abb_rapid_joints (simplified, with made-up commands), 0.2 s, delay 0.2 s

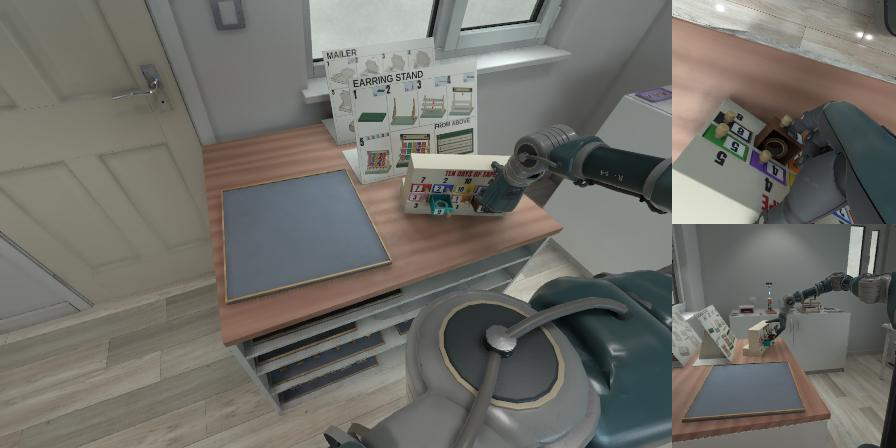R joints 78 128 -101 95 -93 49 23, 164 -734 937, 52 -68 -51, -31 41 -86, 69, tips 15 -10 124, 15 103 125, 7 44 75, -10 40 66, -21 39 60. Torso joints 701. Base. Head -50 48. Camera 99 -63 1421, 43 -51 -74, -77 -64 0
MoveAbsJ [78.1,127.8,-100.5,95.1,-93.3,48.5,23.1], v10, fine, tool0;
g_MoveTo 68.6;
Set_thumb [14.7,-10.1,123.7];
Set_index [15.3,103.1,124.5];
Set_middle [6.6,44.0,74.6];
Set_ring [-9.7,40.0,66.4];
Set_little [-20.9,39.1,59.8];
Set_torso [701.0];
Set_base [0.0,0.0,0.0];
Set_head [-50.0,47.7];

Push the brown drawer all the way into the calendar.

MoveAbsJ [78.5,127.8,-101.9,95.3,-94.9,46.2,24.2], v30, fine, tool0;
g_MoveTo 53.7;
Set_thumb [15.7,13.8,127.6];
Set_index [15.3,90.2,127.5];
Set_middle [6.5,44.0,74.7];
Set_little [-20.6,39.1,59.9];
Set_base [0.1,-0.1,0.0];
